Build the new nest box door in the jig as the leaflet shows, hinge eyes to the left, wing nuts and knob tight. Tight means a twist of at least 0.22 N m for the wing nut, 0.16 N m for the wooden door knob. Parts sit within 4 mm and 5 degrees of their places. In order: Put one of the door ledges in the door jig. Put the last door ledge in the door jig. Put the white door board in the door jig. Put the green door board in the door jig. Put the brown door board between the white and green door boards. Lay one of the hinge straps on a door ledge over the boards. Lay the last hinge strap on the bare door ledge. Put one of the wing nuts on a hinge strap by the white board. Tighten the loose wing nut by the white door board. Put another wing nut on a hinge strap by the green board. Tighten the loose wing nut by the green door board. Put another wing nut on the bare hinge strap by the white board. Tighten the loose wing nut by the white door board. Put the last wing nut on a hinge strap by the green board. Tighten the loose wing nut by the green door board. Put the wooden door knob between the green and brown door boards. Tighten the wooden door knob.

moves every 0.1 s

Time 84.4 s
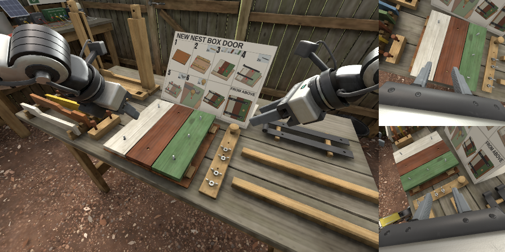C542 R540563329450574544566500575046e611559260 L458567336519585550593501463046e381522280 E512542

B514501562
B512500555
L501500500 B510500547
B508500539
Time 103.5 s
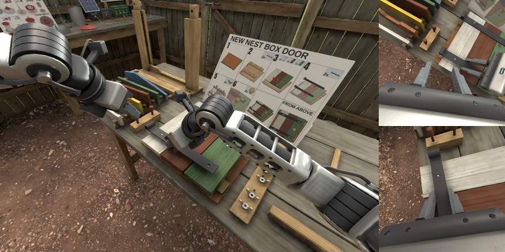C542 R485594336453579539565501576029e569574279 L458567336519585550593501463046e382522281 E512542

R500504500
R500503500
hold
hold
hold
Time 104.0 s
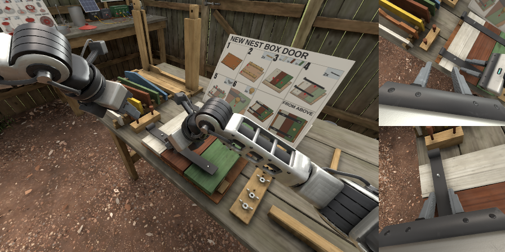C542 R485595336453579539565501576029e569575279 L458567336519585550593501463046e382522281 E512542

R500501500501500500500
R499503500502500501515
R499503499
R500501499500500500500
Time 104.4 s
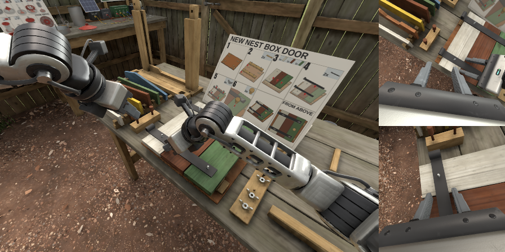C542 R485596336452578541565500576044e570576278 L458567336519585550593501463046e382522281 E512542

R501501500
R501500500
R501493500
R502483500
R507472499500501500500
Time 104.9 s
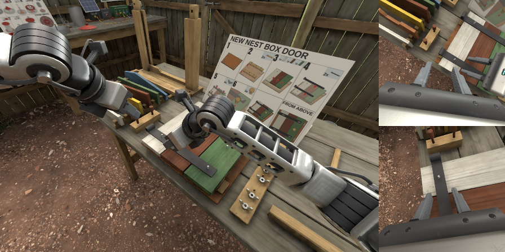C542 R486591336452578540565500576044e570574279 L458567336519585550593501463046e382522281 E512542

R515467497500502500500
R530473495500505500500
R543484493500507500500e529500489
R551492492500507500500e534503482
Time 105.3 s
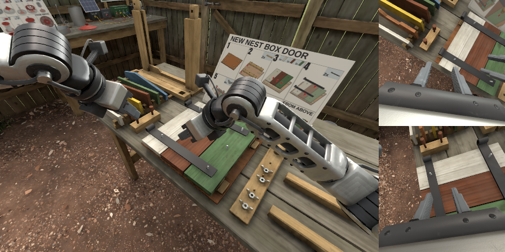C542 R500581334456578544571500571044e578571278 L458567336519585550593501463046e381522281 E512542

R552494492499507500500e536502479
R552495492499508500500
R552495491500508500500
R553495491500508499500
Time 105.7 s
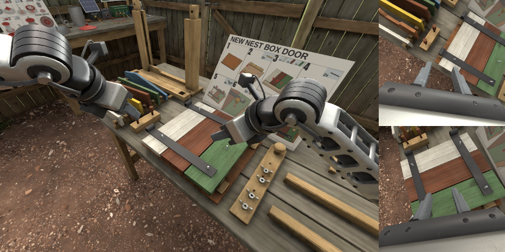C542 R523579330461578549578500562044e594572269 L458567336519585550593501463046e381522281 E512542

R553494491499507499500
R552494492499507500500
R552494492500508500500
R552494491500508500500
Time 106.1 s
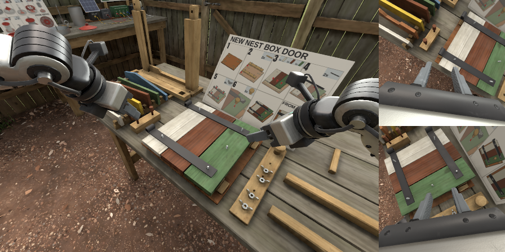C542 R545576326467578553585500553044e608569256 L458567336519585550593501463046e381522281 E512542

R552494491500508500500
R552494492500507500500
R552494492499507499500
R553495491499508499500
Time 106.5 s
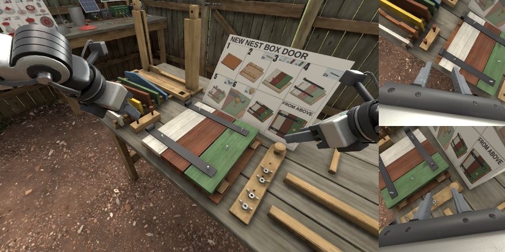C542 R568573323473579556590500543044e619562240 L458567336519585550593501463046e381522281 E512542

R552494491500508500500
R549494492500507500500
R544495493500506500500
R533496494500505500500
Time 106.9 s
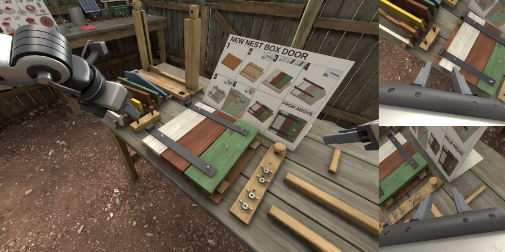C542 R588571319479578558594500534044e625553225 L458567336519585550593501463046e381522281 E512542

R523497496500504500500
R511499499
R503500500
hold
hold
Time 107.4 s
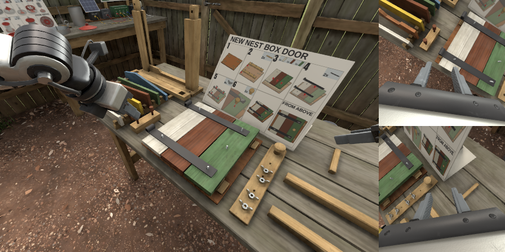C542 R592571318480578559595501531044e626549221 L458567336519585550593501463046e381522281 E512542

B499500497
B498500487
B496500474
R501500499 L501500500 B493500461
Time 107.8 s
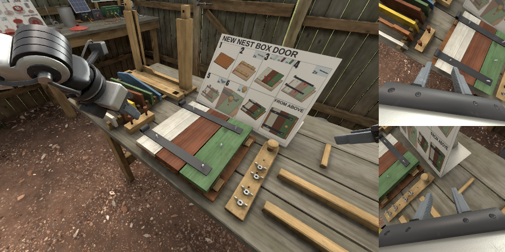C542 R592571318480579559595501531044e626549224 L458567336519585550593501463046e381522279 E512542

B491500449
R501500499 B489501439
L501500500 B488501432
R501500499 B487501427
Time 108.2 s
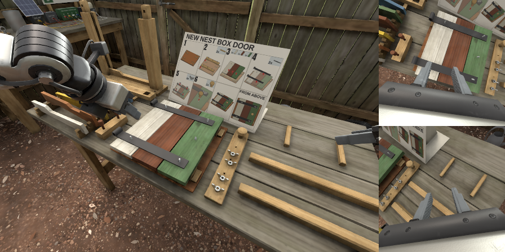C542 R592571318480578559595500531044e626549225 L459567336519585550593501463046e380522279 E512542

B487501425
B487501425
B487501428
B488501434
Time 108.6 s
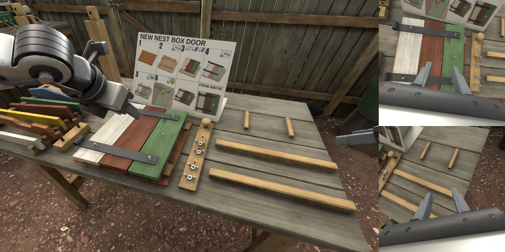C542 R592571318480578559595501531044e626549224 L459567336519585550593501463046e380522279 E512542

B490500443
R499500501 B492500454
B494500465
R499500501 L499500500 B497500478
